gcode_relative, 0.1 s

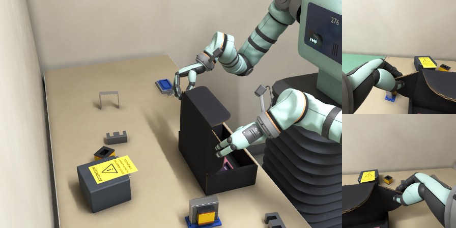R 491 -96 978, 35 58 -73, 86 -51 0, 0, tips 10 35 104, 17 44 105, 3 48 105. L 492 189 978, 35 -58 -74, -86 -51 0, 0, tips 10 -36 103, 17 -44 105, 4 -48 106. Base. Camera 843 881 1542, -26 -81 -52, -95 31 -1

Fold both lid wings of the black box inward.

T1 G91 G1 X-3.5 Y4.0 Z0.1 A-0.1 B-0.3 C-2.3 S0.0
T1 M100 (thumb) 0.6 -0.6 1.0
T1 M100 (middle) 0.2 -1.0 0.1
T2 G91 G1 X-3.7 Y-3.7 Z-0.2 A0.1 B0.0 C2.4 S0.0
T2 M100 (thumb) 1.5 0.2 0.0
